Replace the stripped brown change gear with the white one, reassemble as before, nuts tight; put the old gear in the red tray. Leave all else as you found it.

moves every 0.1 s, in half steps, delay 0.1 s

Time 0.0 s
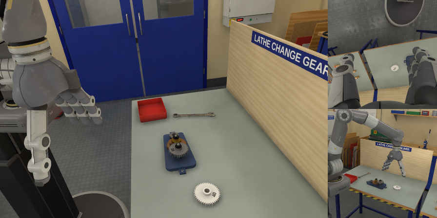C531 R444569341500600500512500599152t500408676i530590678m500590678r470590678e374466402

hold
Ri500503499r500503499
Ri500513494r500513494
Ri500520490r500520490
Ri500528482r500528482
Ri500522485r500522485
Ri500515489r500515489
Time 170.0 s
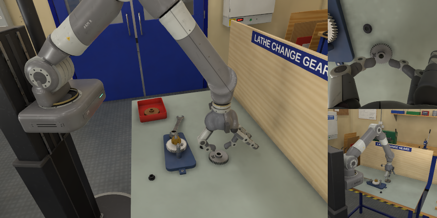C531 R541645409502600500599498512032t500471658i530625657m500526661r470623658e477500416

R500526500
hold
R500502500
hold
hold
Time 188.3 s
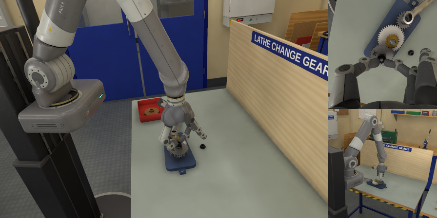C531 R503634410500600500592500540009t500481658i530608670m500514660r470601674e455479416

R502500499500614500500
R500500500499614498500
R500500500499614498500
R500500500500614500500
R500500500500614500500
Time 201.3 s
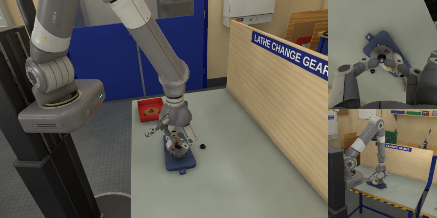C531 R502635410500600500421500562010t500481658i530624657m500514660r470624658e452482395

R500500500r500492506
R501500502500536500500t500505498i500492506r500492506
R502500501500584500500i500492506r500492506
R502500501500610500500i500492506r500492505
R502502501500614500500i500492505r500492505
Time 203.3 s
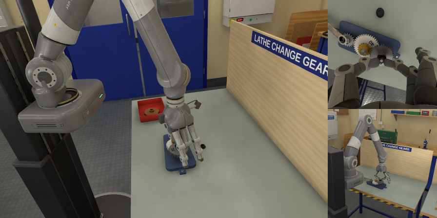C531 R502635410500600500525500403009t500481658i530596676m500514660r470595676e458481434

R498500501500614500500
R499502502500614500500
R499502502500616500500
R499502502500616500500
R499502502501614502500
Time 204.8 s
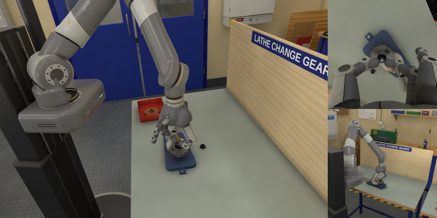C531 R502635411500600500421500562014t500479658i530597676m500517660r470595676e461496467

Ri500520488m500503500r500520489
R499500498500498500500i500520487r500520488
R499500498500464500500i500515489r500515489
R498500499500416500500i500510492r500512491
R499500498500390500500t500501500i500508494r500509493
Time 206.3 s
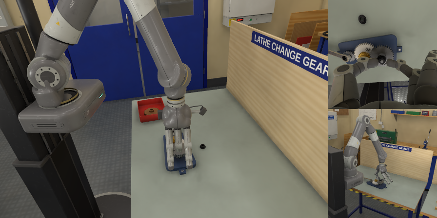C531 R503635410500600500521500402019t500478658i530622659m500520660r470622659e458481433

R501500502500386500500
R501500502502386499500
R501498502501386502500
R500500500501386502500
R501500502500386500500
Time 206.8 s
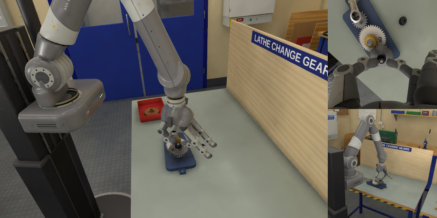C531 R503635410500600500597500477019t500478658i530622659m500520660r470622659e456479421

R501500502500386500500
R498500501500386500500
R498500501501388502500
R498500501501388502500
R498500501502386499500
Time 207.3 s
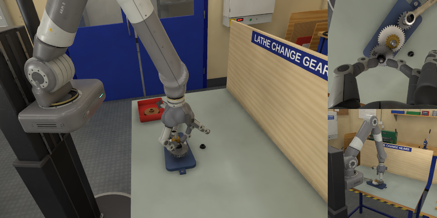C531 R503635411500600499563501577019t500478658i530622659m500520660r470622659e455479410

R498500501502386499500
R498500501500386500500
R498500501500386500500t500502500i500503497m500498500r500503498
R498500499500386500500t500505500m500494500
R498500499500388500500
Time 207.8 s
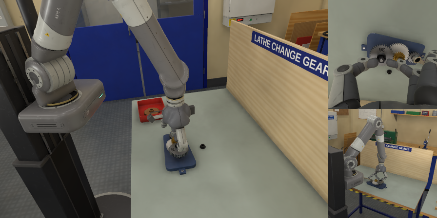C531 R502635411500600500457500590018t500479658i530622660m500520660r470623658e453481398

R500500500500422500500t500504500i500503497m500494500
R500500500500470500500t500499500m500494500
R500500500500496500500t500499499m500499499
Rt500501498i500503497m500497497r500499501
Rt500503498i500500499m500495497r500494505
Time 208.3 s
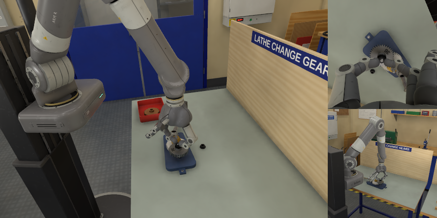C531 R502635411500600500421500561010t500481658i530621661m500514661r470625657e452482395

R500500500500536500500i500498502m500495497r500493506
R501500502500584500500t500503499i500496503m500493497r500492506
R502500501500608500500t500504498i500496503m500492496r500492506
R502500501500612500500t500505498i500495504r500492506
R502500501500612500500i500496502r500492505
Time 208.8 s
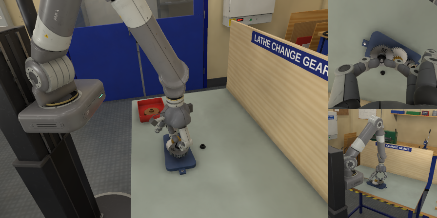C531 R502635411500600500474500596009t500481658i530612667m500514660r470615665e453480402

R502500499500612500500i500498501m500492496r500492505e508494545
R502500499500612500500i500498501r500492505
R502500499500612500500i500493504r500492505
R502502499500612500500r500492505
R502502499500612500500i500493504r500491504
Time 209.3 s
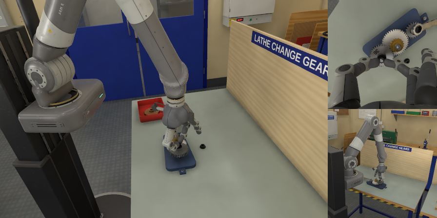C531 R503635410500600500574500567009t500481658i530606671m500514660r470603672e455479413

R500500500500610500500i500495503
R500502500500610500500
R500502500500612500500
R500502500500612500500
R500502500498612501500
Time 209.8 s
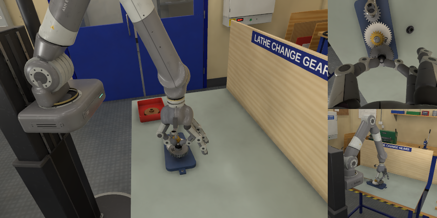C531 R503635410500600500594500465009t500481658i530600675m500514660r470595676e457480423

R501502502498612501500
R501502502500612500500
R498500501500612500500
R498500501500612500500
R499502502500612500500
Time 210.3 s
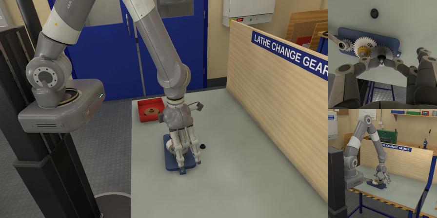C531 R502635410500600500512500401009t500481658i530600675m500514660r470595676e458481435

R499502502500612500500
R499502502498612501500
R499502502499612502500
R499502502500612500500
R499502502500612500500
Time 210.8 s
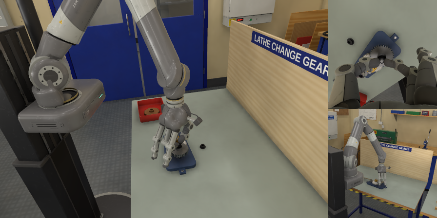C531 R502635410500600500417500444009t500482658i530600675m500514660r470595675e460486450

R499502504500612500500
R501502504500610500500
R501502504501610502500
R501502504501578502500
R500502500500530500500
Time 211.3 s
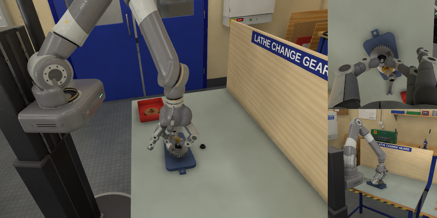C531 R502635411500600500411500545011t500481658i530600675m500515661r470595675e461495465

R498502499
hold
Rm500491496r500499501
Rt500502499m500496498
Rt500499500m500501500r500500499
Rt500498500m500502500r500500499
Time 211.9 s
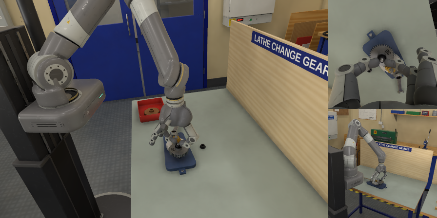C531 R502635411500600500413500550011t500481659i530600675m500515661r470595676e461495465

Rt500497500m500504500
Rt500495500m500505500r500501500
Ri500512493m500506500r500511495
Ri500515491m500504499r500521489
Rt500499499i500514491r500518490
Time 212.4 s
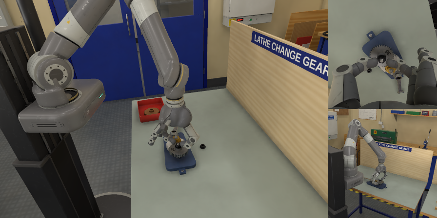C531 R502635410500600500413500550022t500476658i530608670m500521661r470604671e461495465

Ri500509493r500518488
Ri500506495r500512491
Ri500506495r500509493
Ri500506495
Ri500506495m500499500
Rr500501499
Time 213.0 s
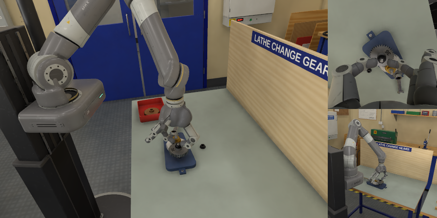C531 R502635410500600500413500550023t500476657i530616665m500522660r470624657e461495465

R500498500i500505496
R500480500500498500500i500505496
R501456502500492500500t500498500i500505496m500502500
R505456505500468500500i500505496
R510474508500438500500i500504496
R517490508498418501500
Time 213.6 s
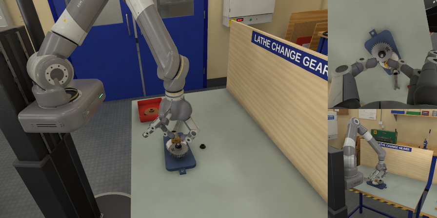C531 R503628411501600500406500533025t500474658i530621660m500523660r470623658e455488462

R517496508498410501500i500504496
R517498510501408502500i500503497
R518500512501404502500
R518500512500404500500
R518500512502404499500i500503497
